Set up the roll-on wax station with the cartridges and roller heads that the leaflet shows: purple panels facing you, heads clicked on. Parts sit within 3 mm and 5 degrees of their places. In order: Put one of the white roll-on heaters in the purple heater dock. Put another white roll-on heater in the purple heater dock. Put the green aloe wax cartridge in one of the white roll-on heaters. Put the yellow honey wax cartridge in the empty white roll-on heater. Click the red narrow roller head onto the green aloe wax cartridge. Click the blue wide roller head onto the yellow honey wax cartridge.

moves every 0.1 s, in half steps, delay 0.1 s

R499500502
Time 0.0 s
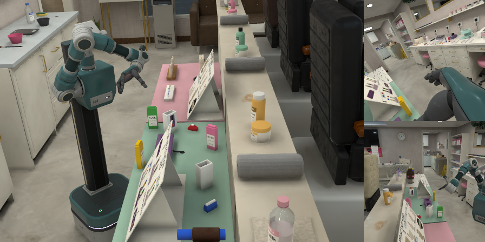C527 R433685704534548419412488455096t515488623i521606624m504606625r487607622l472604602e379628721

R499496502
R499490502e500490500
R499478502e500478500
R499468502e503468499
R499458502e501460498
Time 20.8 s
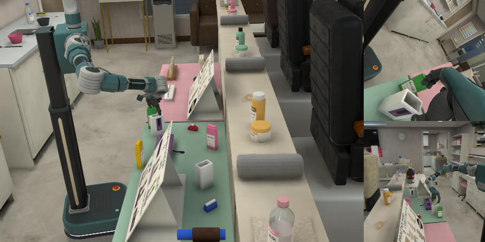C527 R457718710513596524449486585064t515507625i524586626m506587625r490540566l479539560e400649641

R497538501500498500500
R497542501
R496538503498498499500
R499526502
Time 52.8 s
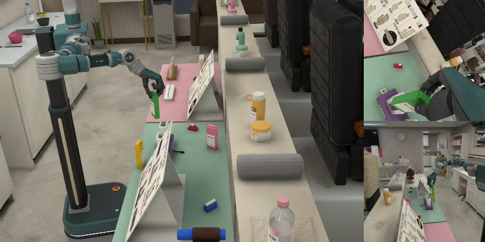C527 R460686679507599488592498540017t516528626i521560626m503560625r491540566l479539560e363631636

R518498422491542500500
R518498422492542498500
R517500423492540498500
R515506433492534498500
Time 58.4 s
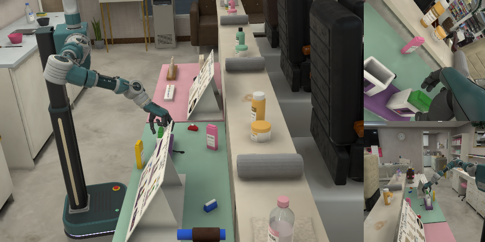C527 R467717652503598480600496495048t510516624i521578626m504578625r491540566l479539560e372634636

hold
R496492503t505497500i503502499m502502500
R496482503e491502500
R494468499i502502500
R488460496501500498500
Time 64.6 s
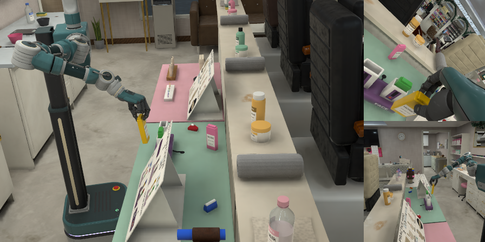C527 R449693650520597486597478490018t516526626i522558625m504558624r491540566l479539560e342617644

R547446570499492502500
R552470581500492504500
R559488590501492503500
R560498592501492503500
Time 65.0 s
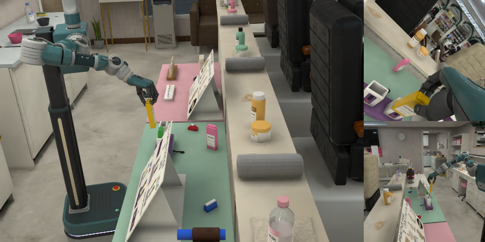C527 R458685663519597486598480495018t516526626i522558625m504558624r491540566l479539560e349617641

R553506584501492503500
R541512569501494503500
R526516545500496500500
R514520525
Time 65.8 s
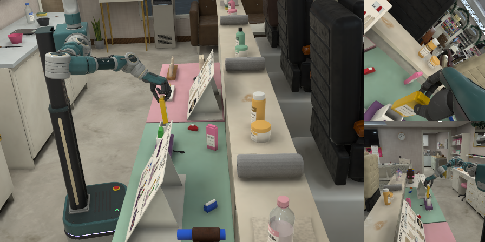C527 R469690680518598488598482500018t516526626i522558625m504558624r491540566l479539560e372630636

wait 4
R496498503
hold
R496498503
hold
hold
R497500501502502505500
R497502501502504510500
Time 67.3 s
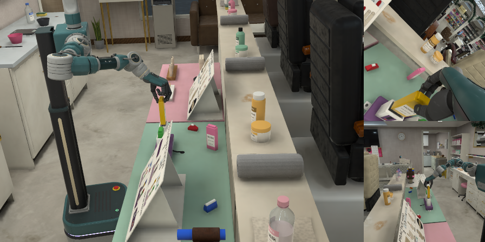C527 R469692679509599490600491497018t516526626i522558625m504558624r491540566l479539560e374632636

hold
R499500502
R499504502
R499508502502500501500
R499508502
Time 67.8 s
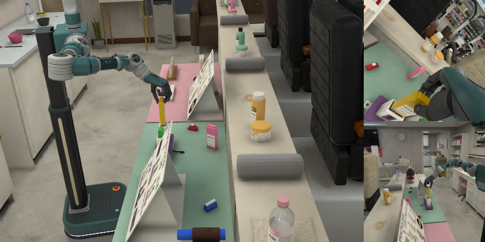C527 R469692679509599490600491497018t516526626i522558625m504558624r491540566l479539560e375632636

R499510502
R496510503
R496510503
hold
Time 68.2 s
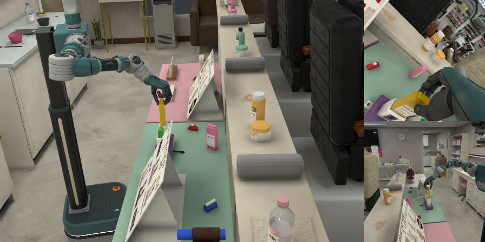C527 R469695679508599490600491496018t516526626i522558625m504558624r491540566l479539560e375632636

hold
hold
R498506504
R498518504
R498536504
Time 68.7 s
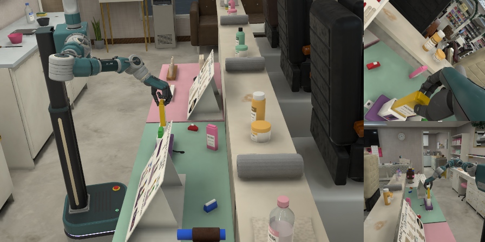C527 R469696679508599490600491496018t516526626i522558625m504558624r491540566l479539560e375632636

R496552503
R496564503
R497566501
R499558502
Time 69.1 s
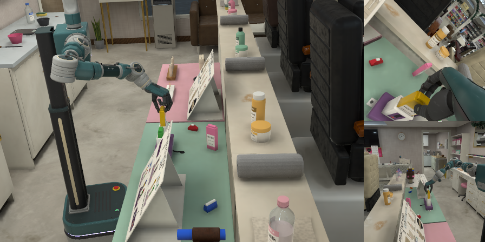C527 R469707680508599490600491496018t516526626i522558625m504558624r491540566l479539560e379635636

R499548502
R499530502499500497500
R496514503
R496502503
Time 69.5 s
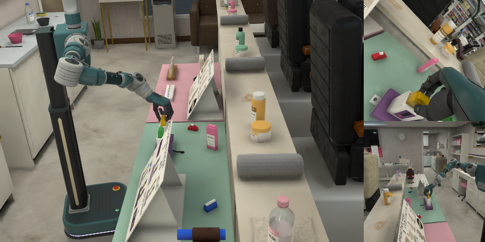C527 R469716680509599491600491497018t516526626i522558625m504558624r491540566l479539560e381638636

hold
hold
Rt496493499i500508500m500508500
Rt494481497m501509498
Rt495481497i498508499m501509498
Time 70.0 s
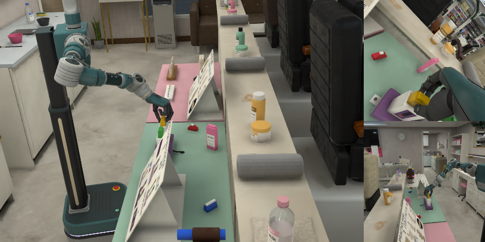C527 R469716680509599490599491497019t516525626i522559624m504560624r491540566l479539560e381638636

Rt498488498i499508499m500510499
Rt499497499i500512500m499513502
Rt499505501i501511502m499509503
Rt500507501
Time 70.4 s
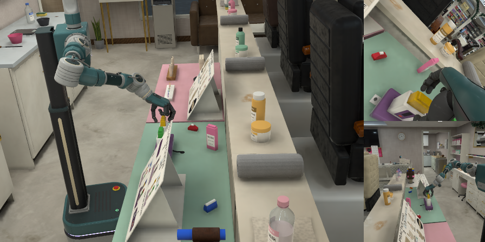C527 R469716680509599490599490497050t511508623i521572624m504574623r491540566l479539560e382638636

Ri500502501m500500501
Rt500504500
hold
Ri500499500
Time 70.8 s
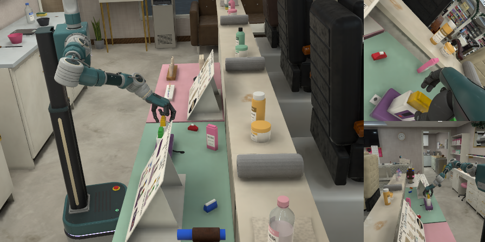C527 R469716680509599490599490497047t511516624i521578625m504578625r491540566l479539560e382638636

Rt500501500
hold
R497494501t504502500i502500500m502500500
R497486501t505509499i502496499m502496499r500501498l500500499
R499470502500498500500t503503500i502499500m502499500r499500500l500499500
R500452504500496500500t502509499i500495499m500496499r500500498l500500499
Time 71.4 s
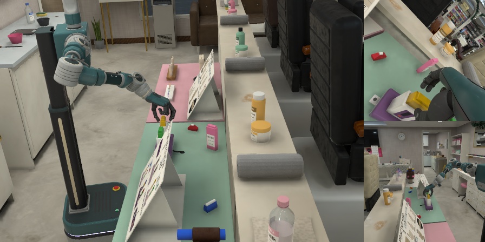C527 R469714680509599490600491497039t515522623i523575625m506576624r490540565l479539559e381637636

R503436508499490502500t500496501i500501500m500501501r500500501l500500501
R508426515499484502500
R519430528499474502500
R533444544499466502500
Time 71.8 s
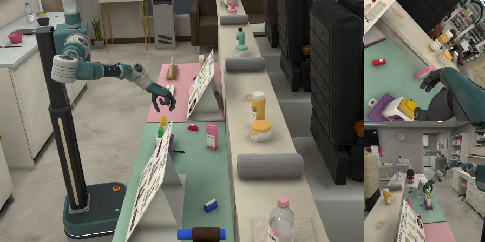C527 R470702681509599490600491505042t515519624i523576625m506576625r490540566l479539560e378634636

R547466561499462502500
R557484573498462504500
R562498580496460503500
R562504580497460501500
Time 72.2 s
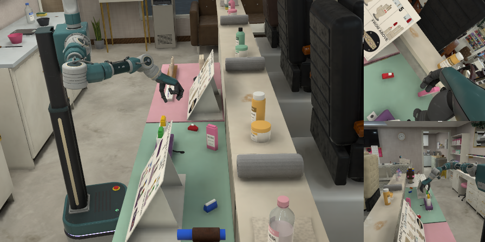C527 R482696695509599492594494534043t515518624i523576625m506576625r490540566l479539560e392645638

R556516574497460501500
R545532564497460501500e565544531
R536556552497460501500
R531574541498460499500
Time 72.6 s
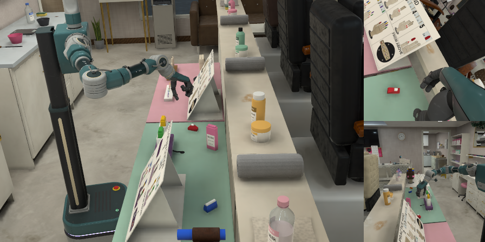C527 R493702709510599492581496559043t515518624i523576625m506576625r490540566l479539560e406656645

R524588535497462501500
R522592532497462501500
R520594531497462501500
R519592528498462499500
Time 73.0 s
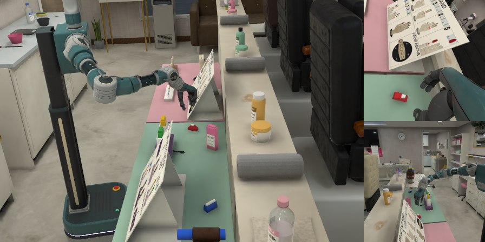C527 R498721715511599493562498579043t515518624i523576625m506576625r490540566l479539560e413665651

R516584526498468499500
R512568520498476499500
R506548514498484499500
R501528507
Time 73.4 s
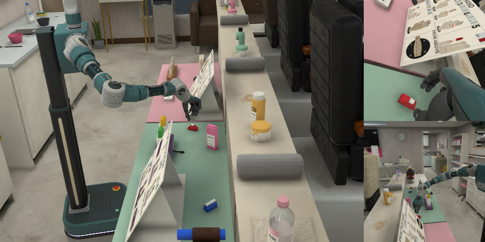C527 R502736719512599494547500588043t515518624i523576625m506576625r490540566l479539560e418673658

R498512504
R497504501500500500500
hold
hold
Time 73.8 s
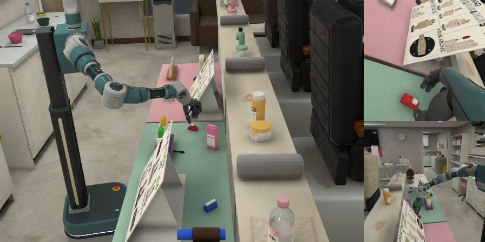C527 R502738719512599494546500589043t515518624i523576625m506576625r490540566l479539560e418674658

hold
R497504501
R496514498
R496530498
R496540498e501512507
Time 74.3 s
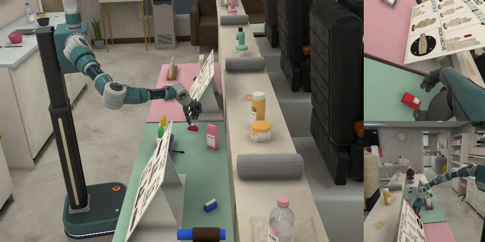C527 R502741719512599494546499589043t515518624i523576625m506576625r490540566l479539560e418675659

R496542498e503512508
R497536501
R497526501
R496514503
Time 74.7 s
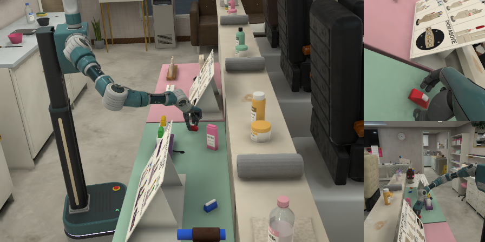C527 R502748718512599494546499589043t515518624i523576625m506576625r490540566l479539560e418677660

R497504501
hold
hold
Rt501508500i498492500m498492500
Rt502522500i499492502m497491502
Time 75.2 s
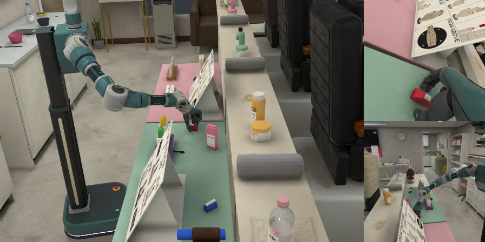C527 R501749718512599494546499589043t515518624i523576625m506576625r490540566l479539560e418678661

Rt505533492i499483496m499483494
Rt506536487i499482495m500483493
Rt506538480i499482495m501483493
Rt504538477i499483494m501484492
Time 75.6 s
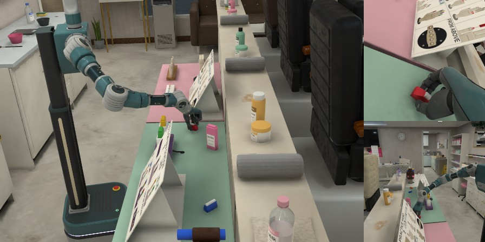C527 R501749718512599494546499589017t520535624i522568625m504565624r490540566l479539560e418678661

Rt502537478
Rt500535479i499479493m501483491
Rt498532481
hold
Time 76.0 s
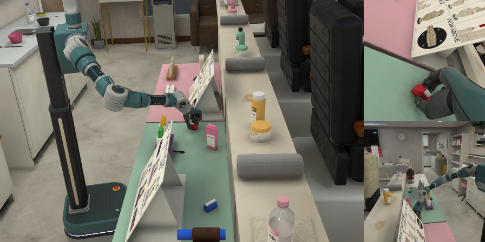C527 R501749718512599494546500589015t523539622i523572626m504566624r490540566l479539560e418678661

hold
R497490501
R495476497500502500500
R492450489501506498500
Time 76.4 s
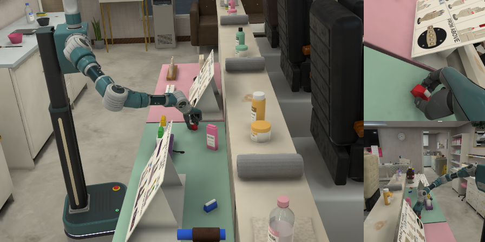C527 R501748718512599494546500589015t523539622i524571626m504566624r490540566l479539560e418677660

R486430479503512499500
R481410467503520499500
R475400458502524501500
R473394452502526501500
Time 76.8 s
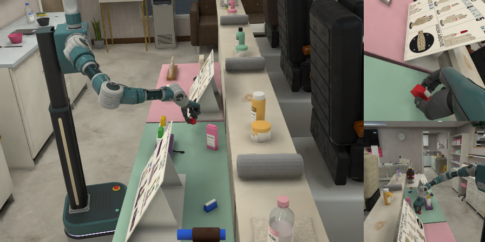C527 R499734713512599495555498584015t523539622i524571626m504566624r490540566l479539560e412668651

R471392451502528501500
R470396450504530500500
R470402446504528500500
R463420436504528502500
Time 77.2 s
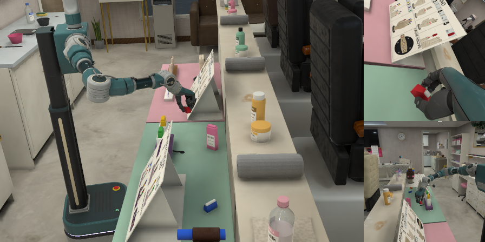C527 R493713702511599495570496571015t523539622i524571626m504566624r490540566l479539560e401655643

R458442424502528501500
R451466412502528501500
R447484403503528499500
R443496398502530501500
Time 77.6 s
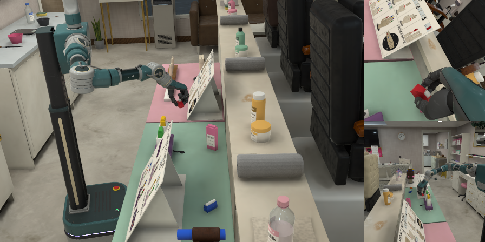C527 R486702689510599495581495558015t523539622i524571626m504566624r490540566l479539560e390645638

R442498395502530501500e422428493
R442498395502528501500e426436500
R443500398503528499500e430444504
R448506410502524501500
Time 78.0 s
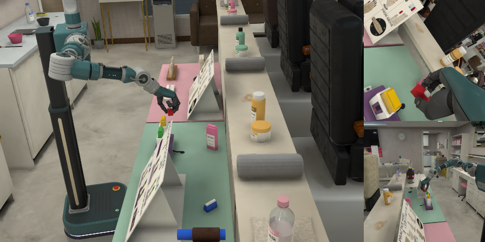C527 R473702665509599495592494538015t523539622i524571626m504566624r490540566l479539560e370627636

R458510424500520500500
R472516449500514500500
R481522472500510500500
R491522491
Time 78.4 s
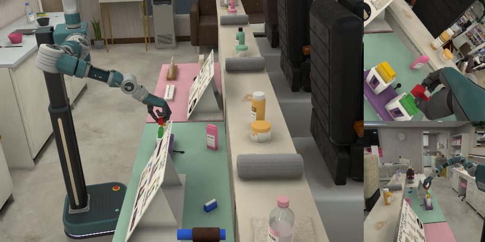C527 R465705651508600495596493526015t523539622i524571626m504566624r490540566l479539560e365622637

R496516498
hold
hold
hold
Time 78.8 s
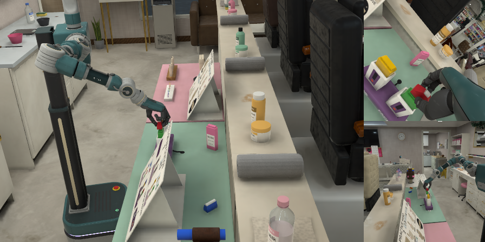C527 R465707649508600495597494525015t523539622i524571626m504566624r490540566l479539560e365623637

hold
hold
R500500504
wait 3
R499504506501502498500
R499508506
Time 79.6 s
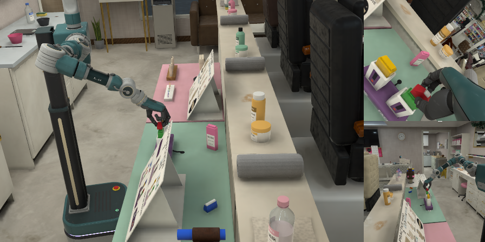C527 R465708650508600495597494525015t523539622i524571626m504566624r490540566l479539560e366623637

R499510506501502498500
R500510504
R500512504
R500512504
